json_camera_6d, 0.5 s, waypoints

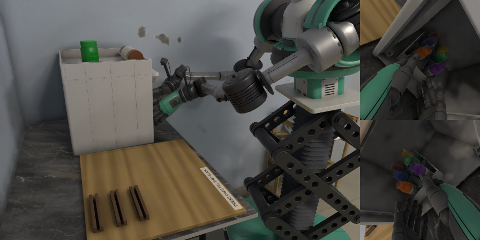R -107 -55 1083, 0 58 -82, -90 36 26, 29, tips 55 104 75, 26 141 100, 5 154 102, -18 145 98, -39 121 88. L -121 -69 1112, -75 -1 66, 49 -68 54, 30, tips 56 -104 75, 27 -144 97, 4 -153 102, -17 -144 98, -40 -123 85. Base. Camera 1146, 1 -93 -37
{"right": {"position": [-0.107, -0.055, 1.083], "rotation": [-0.445, -0.729, -0.519, -0.895, 0.365, 0.255], "gripper": 0.029, "thumb": [0.055, 0.104, 0.075], "index": [0.026, 0.141, 0.100], "middle": [0.005, 0.154, 0.102], "ring": [-0.018, 0.145, 0.098], "little": [-0.039, 0.121, 0.088]}, "left": {"position": [-0.121, -0.069, 1.112], "rotation": [-0.441, -0.732, -0.520, 0.490, -0.681, 0.544], "gripper": 0.030, "thumb": [0.056, -0.104, 0.075], "index": [0.027, -0.144, 0.097], "middle": [0.004, -0.153, 0.102], "ring": [-0.017, -0.144, 0.098], "little": [-0.040, -0.123, 0.085]}, "base": [0.000, 0.000, 0.000]}

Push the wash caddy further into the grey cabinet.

{"right": {"position": [-0.118, -0.050, 1.071], "rotation": [-0.441, -0.733, -0.519, -0.898, 0.360, 0.254], "gripper": 0.028, "thumb": [0.055, 0.104, 0.075], "index": [0.027, 0.145, 0.095], "middle": [0.006, 0.153, 0.102], "ring": [-0.018, 0.145, 0.098], "little": [-0.039, 0.122, 0.086]}, "left": {"position": [-0.132, -0.064, 1.100], "rotation": [-0.441, -0.735, -0.516, 0.495, -0.678, 0.543], "gripper": 0.030, "thumb": [0.056, -0.104, 0.075], "index": [0.027, -0.144, 0.097], "middle": [0.006, -0.153, 0.101], "ring": [-0.017, -0.144, 0.098], "little": [-0.040, -0.123, 0.085]}, "base": [0.000, 0.000, 0.000]}
